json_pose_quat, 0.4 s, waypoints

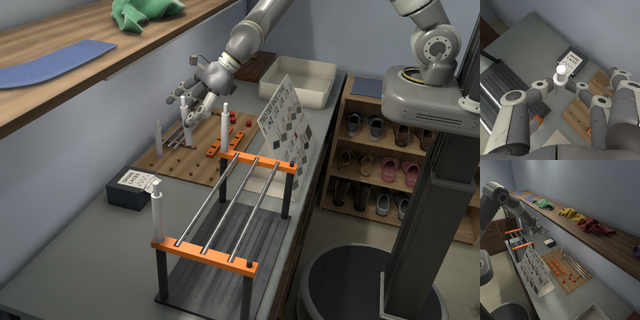R 683 317 290, 48 42 -77, 63 -77 -3, 17, tips 0 -22 176, 30 95 176, 0 18 178, -30 100 175. Base. Camera 262 1267 820, 22 -81 -54, -95 -30 5
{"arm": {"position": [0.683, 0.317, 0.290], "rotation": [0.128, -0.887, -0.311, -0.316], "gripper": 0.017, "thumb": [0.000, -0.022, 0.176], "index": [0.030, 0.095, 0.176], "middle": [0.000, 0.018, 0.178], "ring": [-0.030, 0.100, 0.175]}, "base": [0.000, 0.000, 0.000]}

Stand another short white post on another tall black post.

{"arm": {"position": [0.601, 0.434, 0.337], "rotation": [0.150, -0.868, -0.360, -0.308], "gripper": 0.002, "thumb": [0.000, -0.015, 0.173], "middle": [0.000, 0.007, 0.174]}}
